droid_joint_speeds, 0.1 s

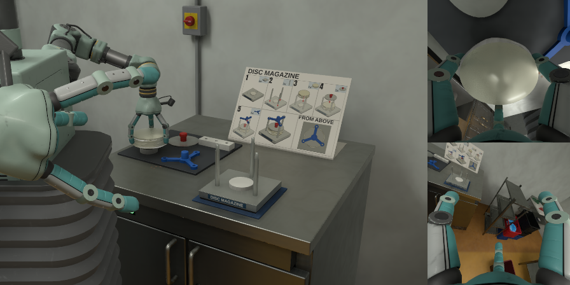R joints -1 65 68 115 -90 107 -138, 316 -417 1331, 68 68 -25, 71 -71 1, 142, tips 0 -82 147, 71 41 147, -71 41 147. L joints 64 109 -85 108 -111 81 -53, 219 607 967, 0 0 -100, 88 -48 0, 118, tips 0 68 147, 58 -34 147, -57 -33 147. Torso joints 439. Base. Camera 420 -897 1496, 2 94 -34, 100 -2 1

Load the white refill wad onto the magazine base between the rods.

[0.00, 0.00, -0.01, 0.00, 0.00, -0.01, 0.00, 0.00, 0.000, 0.000, 0.000, 0.000, 0.000, 0.000, 0.000, 0.000, 0.000, -0.05, -0.30, 0.60, 0.26, -0.26, 0.66, 0.34, 0.27, 0.000, 0.011, 0.000, 0.011, -0.005, 0.000, 0.000, 0.000, 0.000, 0.000, 0.000, 0.000, 0.00]
